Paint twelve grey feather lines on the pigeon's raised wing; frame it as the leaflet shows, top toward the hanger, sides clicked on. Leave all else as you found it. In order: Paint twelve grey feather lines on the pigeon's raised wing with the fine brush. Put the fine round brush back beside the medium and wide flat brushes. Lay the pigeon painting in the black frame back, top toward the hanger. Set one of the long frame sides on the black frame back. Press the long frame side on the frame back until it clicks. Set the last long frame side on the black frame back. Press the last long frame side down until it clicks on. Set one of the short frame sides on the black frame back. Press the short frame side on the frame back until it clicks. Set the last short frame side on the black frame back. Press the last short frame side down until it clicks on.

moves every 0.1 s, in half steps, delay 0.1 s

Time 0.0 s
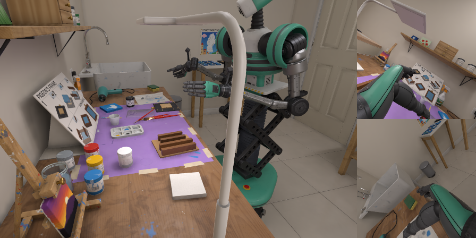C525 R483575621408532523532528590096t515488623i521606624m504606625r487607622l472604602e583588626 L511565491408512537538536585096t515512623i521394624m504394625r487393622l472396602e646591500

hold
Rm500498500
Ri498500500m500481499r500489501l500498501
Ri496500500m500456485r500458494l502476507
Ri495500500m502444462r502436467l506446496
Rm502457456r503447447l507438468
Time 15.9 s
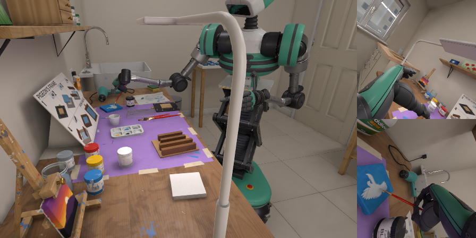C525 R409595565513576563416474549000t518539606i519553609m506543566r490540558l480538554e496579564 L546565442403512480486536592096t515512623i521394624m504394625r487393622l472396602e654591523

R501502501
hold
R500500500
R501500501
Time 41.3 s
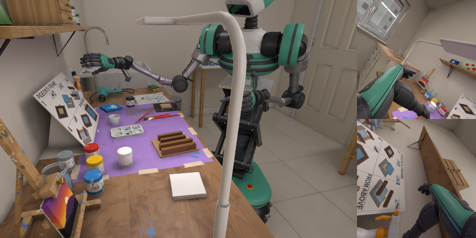C525 R380554519408532478504451413096t515481619i521613620m504614621r487615617l472611597e497580560 L546565442403512480486536592096t515512623i521394624m504394625r487393622l472396602e654591523

R498574545504508431500e474474472
R505574553503518429500e480478481
R512568554503524432500e482480484
R518562552501526436500e484482485
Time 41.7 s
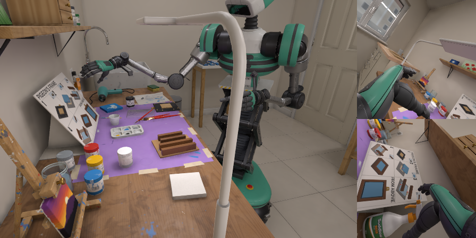C525 R380570527431570482480458411096t515481619i521613620m504614621r487615617l472611597e492575554 L546565442403512480486536592096t515512623i521394624m504394625r487393622l472396602e654591523

R522554548500528441500e485482487
R525546545500528446500e485484489
R527538538499526452500e486484491
R527530532499524457500e489486491
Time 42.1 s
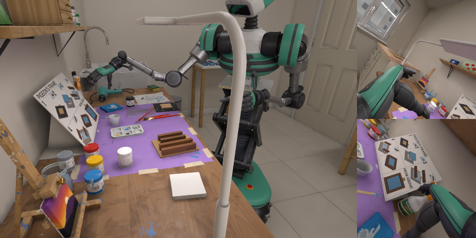C525 R385583538464593493448474418096t515481619i521613620m504614621r487615617l472611597e489571551 L546565442403512480486536592096t515512623i521394624m504394625r487393622l472396602e654591523

R524522527499522463500e490488492
R520518522500518470500e493490495
R516514515501514477500e494492497
R509508510501510486500e496494498
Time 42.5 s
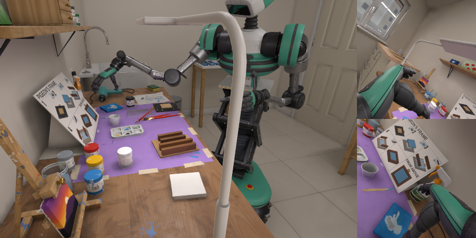C525 R391589544489599496431490428096t515481619i521613620m504614621r487615617l472611597e487569549 L546565442403512480486536592096t515512623i521394624m504394625r487393622l472396602e654591523

R505504506
R503500503500502497500
hold
hold
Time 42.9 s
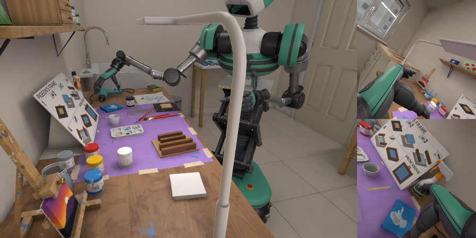C525 R393590546496600496427495432096t515481619i521613620m504614621r487615617l472611597e487568549 L546565442403512480486536592096t515512623i521394624m504394625r487393622l472396602e654591523

hold
R500518500
R499536499
R500552497500498500500
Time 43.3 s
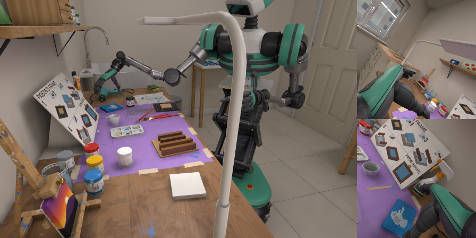C525 R393592546496600496427495432096t515481619i521613620m504614621r487615617l472611597e487569549 L546565442403512480486536592096t515512623i521394624m504394625r487393622l472396602e654591523

R501554499
R500548500
R500534500
R500516500
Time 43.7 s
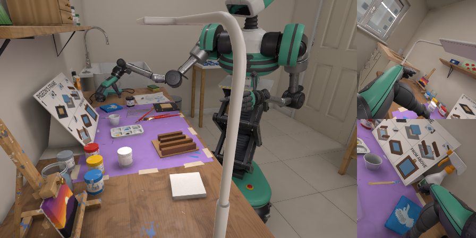C525 R393602545496600496428495431096t515481619i521613620m504614621r487615617l472611597e489571550 L546565442403512480486536592096t515512623i521394624m504394625r487393622l472396602e654591523

hold
hold
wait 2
R500520500
R499540501
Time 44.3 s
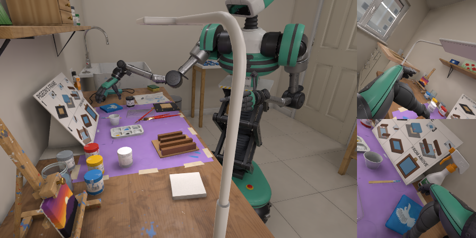C525 R393604545496600496428495431096t515481619i521613620m504614621r487615617l472611597e490572551 L546565442403512480486536592096t515512623i521394624m504394625r487393622l472396602e654591523

R500548503
R500540503
R501536501501500501500
R501530499
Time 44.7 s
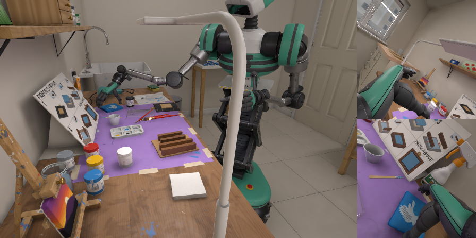C525 R393612546497600496428495431096t515481619i521613620m504614621r487615617l472611597e491573552 L546565442403512480486536592096t515512623i521394624m504394625r487393622l472396602e654591523

R500518497
hold
hold
hold
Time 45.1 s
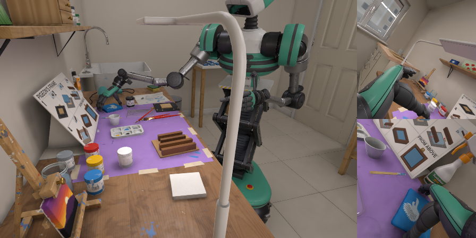C525 R393616546496600497428495431096t515480619i521613620m504614621r487615617l472611597e492574552 L546565442403512480486536592096t515512623i521394624m504394625r487393622l472396602e654591523

hold
Rm500495503r500496503
Rm500491502r499491503
Rm500491502r499491503
Rm500491501r500491503
Rm500491501r500491502
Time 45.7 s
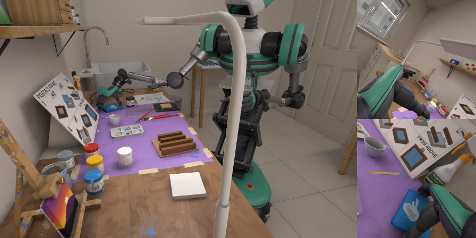C525 R393616546496600497428495431096t515480619i521613620m504606623r487607620l472611597e492574552 L546565442403512480486536592096t515512623i521394624m504394625r487393622l472396602e654591523

Rm500491501r500491502
Rm500492501r500493501
Rm500493501r500494500
Rm500492501
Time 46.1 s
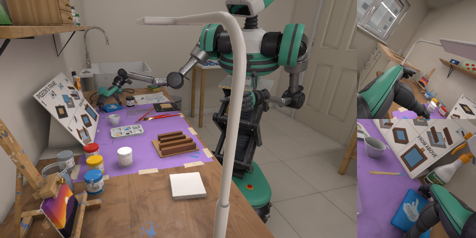C525 R393616546496600497428495431096t515480619i521613620m504597624r487597622l472611597e492574552 L546565442403512480486536592096t515512623i521394624m504394625r487393622l472396602e654591523

Rm500492500r501495500
Rm500491500r501494500
R501500501m500491500r501493500
R501498501m500491499r501493500
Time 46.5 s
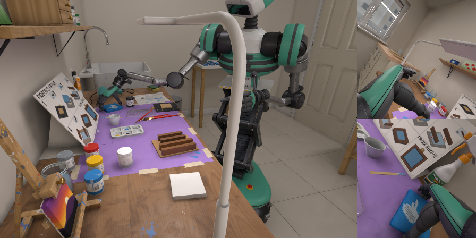C525 R393616546496600497428495431096t516478618i521613620m504593625r487593622l472611597e492574552 L546565442403512480486536592096t515512623i521394624m504394625r487393622l472396602e654591523

R501492501m500491499e498498491
R500484500
R500472500
R500462503500504500500
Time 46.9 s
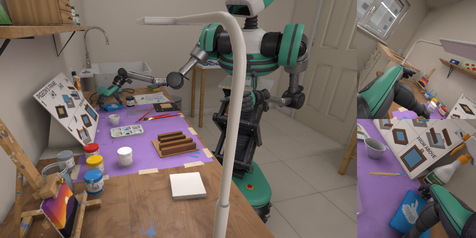C525 R393615546496600497428495431096t517476617i521613620m504591625r488591622l472611597e492574551 L546565442403512480486536592096t515512623i521394624m504394625r487393622l472396602e654591523

R504450507500514500500
R509438510500526500500
R514416515500540500500
R519400521499550499500e513496461
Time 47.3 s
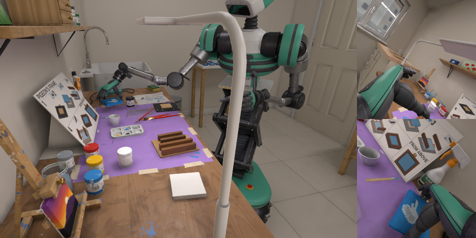C525 R394605547495600497422494438096t517476617i521613620m504591625r488591622l472611597e493574549 L546565442403512480486536592096t515512623i521394624m504394625r487393622l472396602e654591523

R526406531499552499500e513494464
R531426540501550499500e514498471
R534460543501552499500
R534488543500556497500
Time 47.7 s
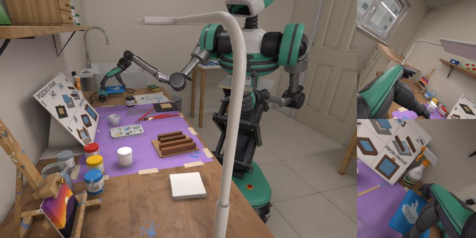C525 R398587553494600499405494469096t517476617i521613620m504591625r488591622l472611597e496574542 L546565442403512480486536592096t515512623i521394624m504394625r487393622l472396602e654591523

R532502541500560497500
R531504540501560499500
R525504534503550500500
R517504525501536499500
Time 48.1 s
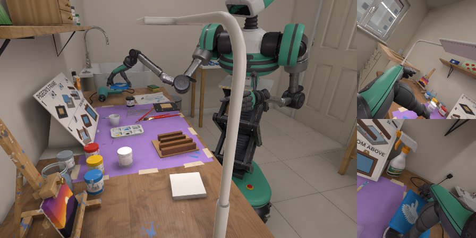C525 R405585561494600500401494510096t517476617i521613620m504591625r488591622l472611597e502576537 L546565442403512480486536592096t515512623i521394624m504394625r487393622l472396602e654591523

R509504513501518499500
hold
hold
R500500500500500500500
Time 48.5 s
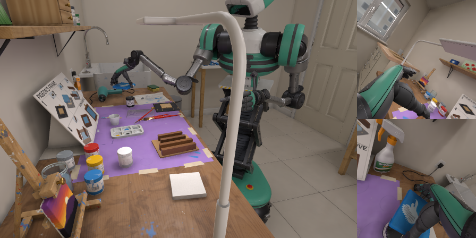C525 R407586565495600502404494527096t517476617i521613620m504591625r488591622l472611597e504577535 L546565442403512480486536592096t515512623i521394624m504394625r487393622l472396602e654591523

hold
B499506500
B499516500
B498529500
R507490496 B497540500
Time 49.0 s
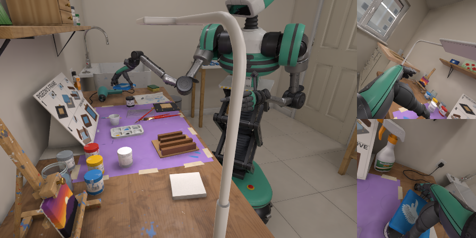C525 R409587564495600502404495527096t517476617i521613620m504591625r488591622l472611597e507577534 L547565442403512480486536592096t515512623i521394624m504394625r487393622l472396602e657591522

B496549500
B496555501
B495558501
B495559500
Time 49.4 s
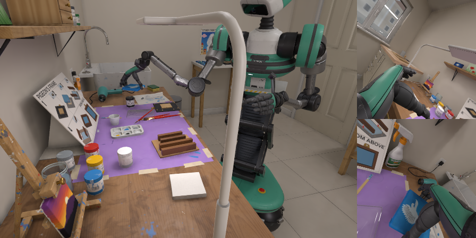C525 R427586556495600502404494526096t517476617i521613620m504591625r488591622l472611597e524577526 L566565433403512480486536592096t515512623i521394624m504394625r487393622l472396602e674591514

B495558500
B496554500
B497547500
B497538500
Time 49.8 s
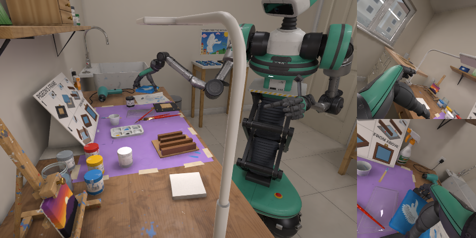C525 R449585545494600502404494526096t517476617i521613620m504591625r488591622l472611597e546577516 L588565423403512480485536592096t515512623i521394624m504394625r487393622l472396602e696591504

B498528501
B499516500
hold
hold
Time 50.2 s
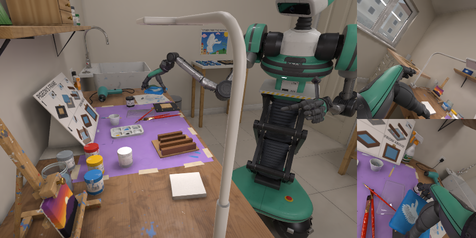C525 R461585540494600502404494526096t517476617i521613620m504591625r488591622l472611597e557577511 L600565417403512480485535592096t515512623i521394624m504394625r487393622l472396602e707591499

hold
hold
hold
hold
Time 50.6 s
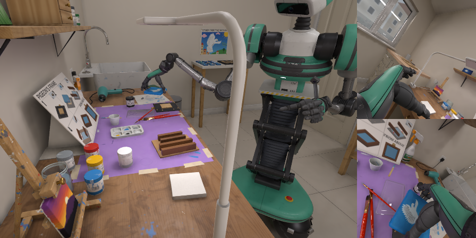C525 R460586540495600502404494526096t517476617i521613620m504591625r488591622l472611597e557577511 L598565418403512480486536592096t515512623i521394624m504394625r487393622l472396602e707591499

hold
hold
hold
hold
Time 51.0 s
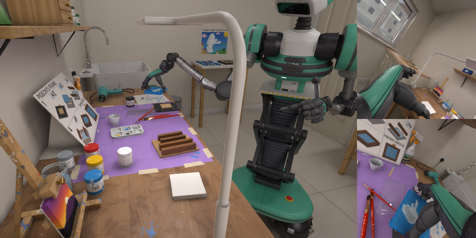C525 R460586540495600502404494526096t517476617i521613620m504591625r488591622l472611597e557577511 L599565418403512480486536592096t515512623i521394624m504394625r487393622l472396602e707591499

R509496510500516500500
R519496523500534500500
R524496532500550500500
R528494539500556500500
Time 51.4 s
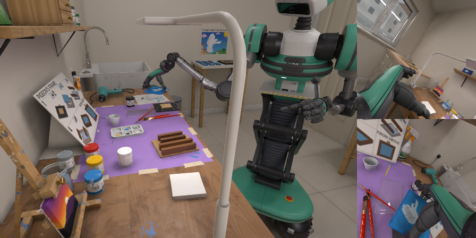C525 R462586542495600502407494537096t517476617i521613620m504591625r488591622l472611597e558577510 L599565418403512480486536592096t515512623i521394624m504394625r487393622l472396602e707591499

R531496542500558500500
R533502545499556499500
R533520545500552497500
R531538540501546499500
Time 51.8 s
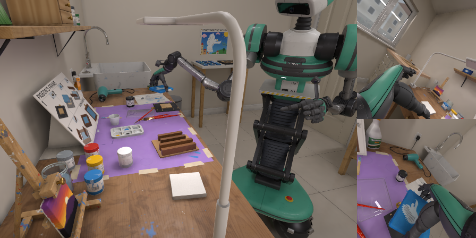C525 R468585551496600504429494570096t517476617i521613620m504591625r488591622l472611597e559576507 L599565418403512480486536592096t515512623i521394624m504394625r487393622l472396602e707591499

R523552528501540499500
R515558519500534500500
R511560517500534500500
R511560515500534500500
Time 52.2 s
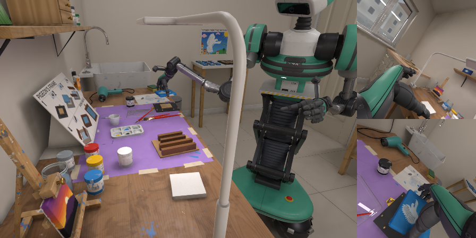C525 R473595558497600505453495588096t517476617i521613620m504591625r488591622l472611597e562577507 L599565418403512480486536592096t515512623i521394624m504394625r487393622l472396602e707591499

R508552512500528497500
R508540509500522497500
R505522506500512500500
hold
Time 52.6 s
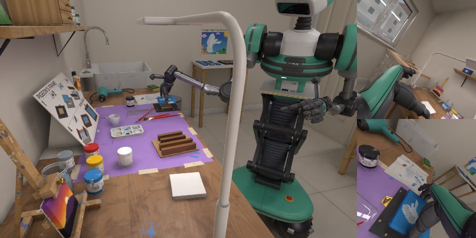C525 R475606560499600505472495596096t517476617i521613620m504591625r488591622l472611597e562578508 L599565418403512480486536592096t515512623i521394624m504394625r487393622l472396602e707591499

hold
R500498500500500500500
R499500501
R494508503499496499500
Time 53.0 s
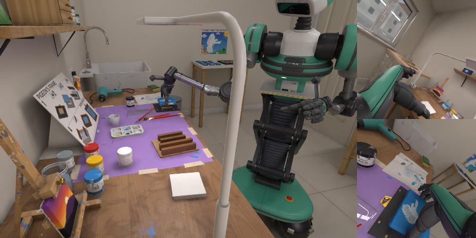C525 R475607561499600505474495596096t517476617i521613620m504591625r488591622l472611597e562578508 L599565418403512480486536592096t515512623i521394624m504394625r487393622l472396602e707591499

R490516504497494497500
R491518502497494500500
R496516501
R499514499
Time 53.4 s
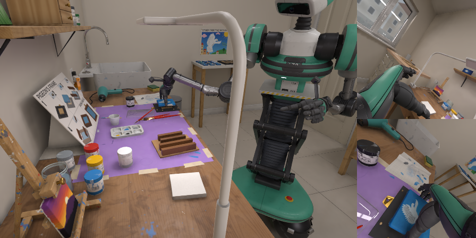C525 R473610561499600504471496596096t517476617i521613620m504591625r488591622l472611597e561578509 L599565418403512480486536592096t515512623i521394624m504394625r487393622l472396602e707591499

R500512497
R500510500
R500508500
R500508500
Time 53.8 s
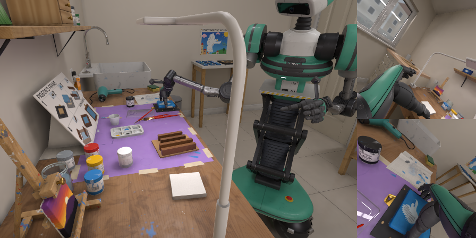C525 R473613561499600503470496595096t517476617i521613620m504591625r488591622l472611597e562579510 L599565418403512480486536592096t515512623i521394624m504394625r487393622l472396602e707591499

R500508500
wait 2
Rm501497501r499499499
Rm501496502
Rt499503501m501497501r499500499
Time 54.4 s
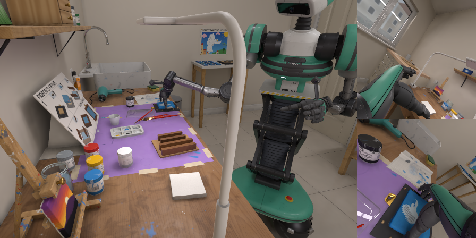C525 R473614561499600504470496595096t517476617i521613620m504591625r488591622l472611597e562579510 L599565418403512480486536592096t515512623i521394624m504394625r487393622l472396602e707591499

Rt500501500m500498500r500499500
R500502500499500499500t500499500m500500499r501500501
Rt500498499i500502499m500501499r501500501l500502499
Rt499497498i500503498m500502499r501501501l500503498
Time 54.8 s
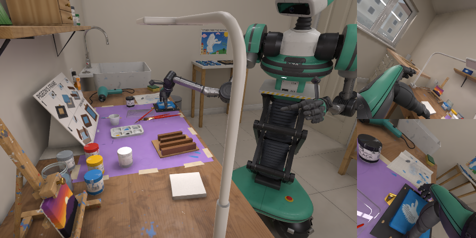C525 R473614561499600504471496595096t517476617i521613620m504592625r487592622l472611597e562579510 L599565418403512480486536592096t515512623i521394624m504394625r487393622l472396602e707591499

Rt499498498i500504498m500502500r500502500l500503497
Rt497496496i500506496m500508500r500507500l500504496
Rt499492493i500511492m500521498r500519497l499507493
Rt499495496i500508494m500524495r500519495
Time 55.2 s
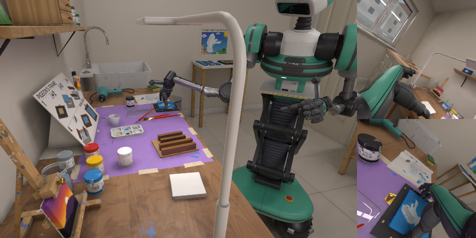C525 R473614561499600503471497595096t515471614i521618617m504597625r488597622l472613596e562579510 L599565418403512480486536592096t515512623i521394624m504394625r487393622l472396602e707591499

Rt500499499i500504497m500523490r500517493l500504496
R500496500t500503503i500498501m500512492r500510494l500501499
R500480500t500505504i500496503m500505496r500509494
R500462500m500500499
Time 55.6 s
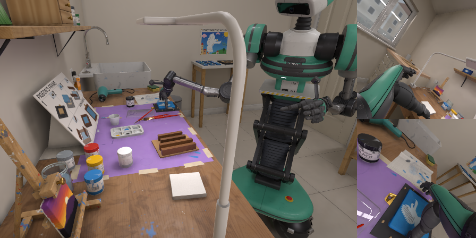C525 R473614561500600503471497596096t515469612i521623613m504622616r488617615l472617593e562579510 L599565418403512480486536592096t515512623i521394624m504394625r487393622l472396602e707591499

R500446500
R500440500t500501500m500499500l500501499
R501446501
R501462501
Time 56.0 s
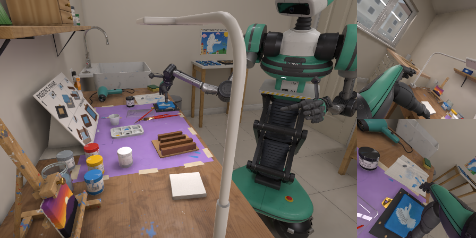C525 R473603561499600503471497596096t515473614i521621615m504621616r488622612l472617592e560577508 L599565418403512480486536592096t515512623i521394624m504394625r487393622l472396602e707591499

R500480500
hold
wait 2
Ri500499501m500499501
Rt500503502i498496503m500488503r500491504l500499500
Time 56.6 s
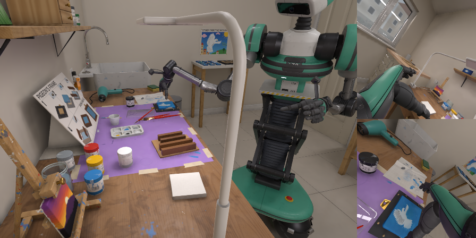C525 R473599561499600503471497596096t515473614i521621615m504621616r488622612l472617592e558576508 L599565418403512480486536592096t515512623i521394624m504394625r487393622l472396602e707591499

Rt500508506i496490507m500446494r500456504l501480512
Rt499512508i495487508m501430473r501426480l504444509
Rt499512507i496488506m502441460r502431455l506427481
Rt501508504l505444454
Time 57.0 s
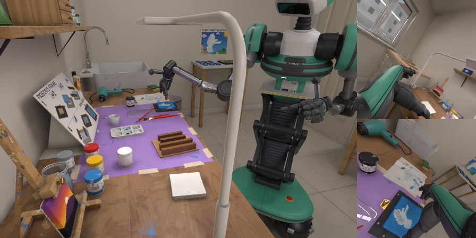C525 R473599561499600503471497596096t515479619i517613621m504572611r488578615l473595607e558576508 L599565418403512480486536592096t515512623i521394624m504394625r487393622l472396602e707591499

Rt501504502l503477459
Rm501498493r501499493l501497480
Rm501499495l500500494
R502486490501490499500t500506502i500495502r500500495l500501496
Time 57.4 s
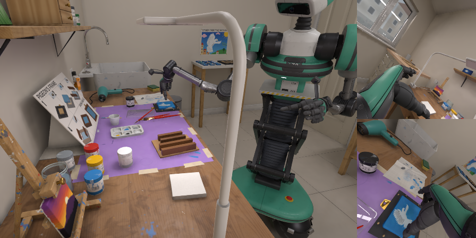C525 R473599561499600503471497596073t515487623i515606624m506545578r490540571l479538563e558576508 L599565418403512480486536592096t515512623i521394624m504394625r487393622l472396602e707591499

R506466471504474499500t500511502i500489502m500499498r500500495
R509456454507458496500t500514501i500489501
R512464443509450495500t500511500i500488500
R513478431509442495500t500509499i500489499e548524502
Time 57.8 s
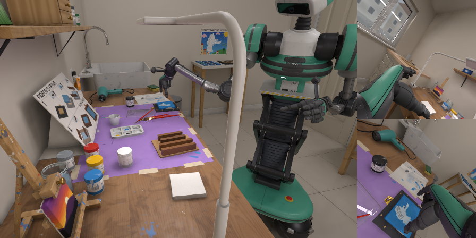C525 R474594556500600506455495589057t516498625i515596626m506544574r490540566l478539559e562576506 L599565418403512480486536592096t515512623i521394624m504394625r487393622l472396602e707591499

R516488417509438495500t500510500i500488500e554542529
R518492410509434495500t500513500i500487500e551550556
R518494405510434493500t500513500i500487500e541548571
R520492403510434493500t500510500i500488500e525540580
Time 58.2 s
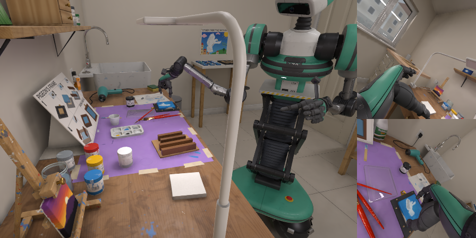C525 R478590540500599513422491562038t516510625i515582625m506544574r490540566l478539559e572584511 L599565418403512480486536592096t515512623i521394624m504394625r487393622l472396602e707591499

R520494403510434493500t500509500i500488500e509532584
R520496403507432493500t500508500i500496500e495522586
R520496403507432493500t500508500i500495500e479510587
R520496406509432492500t500508498i501490498m500500499r500500499e467500585
